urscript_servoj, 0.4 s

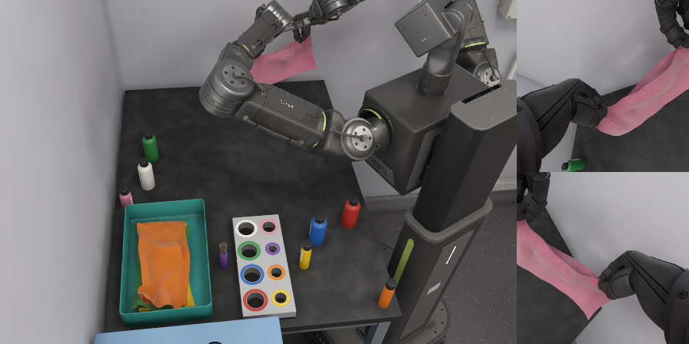R joints 133 12 -112 100 -88 68 -93, 499 38 253, 0 0 -100, 100 0 0, 0, tips 12 43 100, 14 53 105, 4 56 104, -11 50 102, -23 52 92. L joints 135 53 -116 118 84 -70 65, 498 193 252, 0 0 -100, -100 0 0, 0, tips 12 -45 99, 16 -55 105, 4 -54 104, -10 -52 102, -23 -53 92. Torso joints 609. Base. Camera -538 868 1107, 57 -38 -73, -54 -84 3
servoj([2.3216, 0.2013, -1.9585, 1.7532, -1.5368, 1.1889, -1.6145]) # right
rq_move(255) # right
set_thumb([0.012, 0.043, 0.100]) # right
set_index([0.014, 0.053, 0.105]) # right
set_middle([0.004, 0.056, 0.104]) # right
set_ring([-0.011, 0.050, 0.102]) # right
set_little([-0.023, 0.052, 0.092]) # right
servoj([2.3543, 0.9291, -2.0274, 2.0676, 1.4682, -1.2283, 1.1417]) # left
rq_move(255) # left
set_thumb([0.012, -0.045, 0.099]) # left
set_index([0.016, -0.055, 0.105]) # left
set_middle([0.004, -0.054, 0.104]) # left
set_ring([-0.010, -0.052, 0.102]) # left
set_little([-0.023, -0.053, 0.092]) # left
set_torso([0.609])
set_base([0.000, 0.000, 0.0000])

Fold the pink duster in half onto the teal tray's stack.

servoj([2.3219, 0.2002, -1.9582, 1.7529, -1.5367, 1.1893, -1.6140]) # right
set_thumb([0.017, 0.064, 0.086]) # right
set_index([0.017, 0.031, 0.097]) # right
set_middle([0.004, 0.052, 0.102]) # right
set_ring([-0.011, 0.051, 0.102]) # right
set_little([-0.023, 0.053, 0.092]) # right
servoj([2.3547, 0.9306, -2.0276, 2.0684, 1.4679, -1.2283, 1.1411]) # left
set_thumb([0.017, -0.065, 0.086]) # left
set_index([0.017, -0.033, 0.097]) # left
set_middle([0.004, -0.051, 0.102]) # left
set_little([-0.023, -0.054, 0.092]) # left
set_base([0.005, 0.006, 0.2122])
